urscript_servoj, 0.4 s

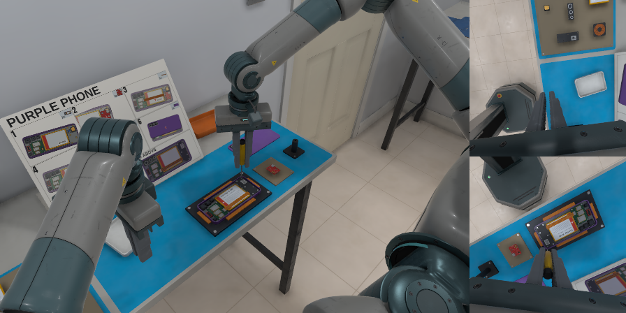R joints 127 3 -126 96 -51 60 107, 557 40 928, 1 -1 -100, 60 80 0, 14. L joints 104 69 -83 119 -76 104 -38, 476 390 975, 0 0 -100, 100 0 0, 9. Torso joints 583. Base. Camera 83 537 1545, 53 -53 -66, -70 -71 0
servoj([2.2169, 0.0492, -2.2005, 1.6771, -0.8879, 1.0391, 1.8705]) # right
rq_move(227) # right
servoj([1.8067, 1.1965, -1.4545, 2.0769, -1.3285, 1.8198, -0.6584]) # left
rq_move(237) # left
set_torso([0.583])
set_base([0.000, 0.000, 0.0000])

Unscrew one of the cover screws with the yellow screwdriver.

servoj([2.0724, 0.1311, -2.0189, 1.6821, -1.0826, 1.1853, 0.8835]) # right
rq_move(255) # right
servoj([1.8062, 1.1968, -1.4549, 2.0749, -1.3292, 1.8200, -0.6604]) # left
rq_move(236) # left
set_base([0.000, 0.000, -0.0001])
